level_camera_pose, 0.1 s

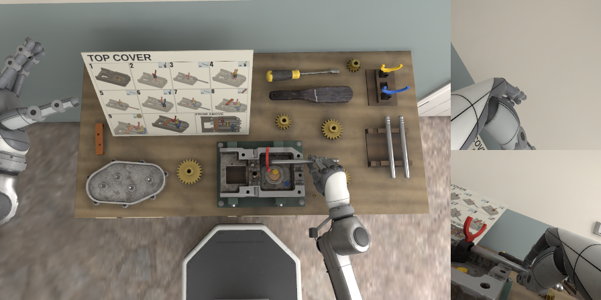R 238 986 146, -31 67 67, 1 -71 71, 1, tips 17 39 134, 18 62 136, 7 49 68, -11 46 60. L -298 541 227, 79 -9 60, 60 -3 -80, 104, tips 9 10 133, 25 -112 135, 7 -113 135, -11 -113 131. Base. Camera 1051, -1 98 18, 100 1 0
R559746286469567567501429571001t500500500i500500500m500500500r500500500 L426635307579491560560497420104t500500500i500500500m500500500r500500500 B500500500

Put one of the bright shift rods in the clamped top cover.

R559746286470567568501429571000t502527488i504473487m500500501r500499501 L425635307579491560560497420104
